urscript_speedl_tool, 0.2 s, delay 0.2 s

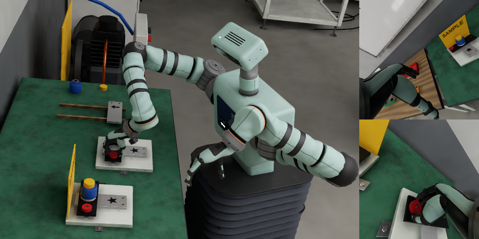R -89 1072 1558, 1 100 -1, -92 1 38, 21, tips 7 24 103, 19 57 105, 4 57 104. L 177 830 1142, 0 100 0, 91 0 41, 81, tips 13 10 103, 18 -89 104, 3 -90 105. Base. Camera 1121, 7 50 86, 99 -13 0

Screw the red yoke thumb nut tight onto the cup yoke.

speedl(in_tool([-0.003, -0.002, 0.000, 0.03, -0.01, 1.99]), a=5) # right
rq_move(253) # right
set_thumb([0.008, -0.009, 0.002]) # right
set_index([-0.001, 0.006, 0.003]) # right
set_middle([0.000, 0.000, 0.000]) # right
speedl(in_tool([0.000, 0.000, 0.000, 0.00, 0.00, 0.00]), a=5) # left
rq_move(0) # left
set_thumb([0.000, 0.000, 0.000]) # left
set_index([0.000, 0.000, 0.000]) # left
set_middle([0.000, 0.000, 0.000]) # left
set_base([-0.001, -0.001, 0.00])
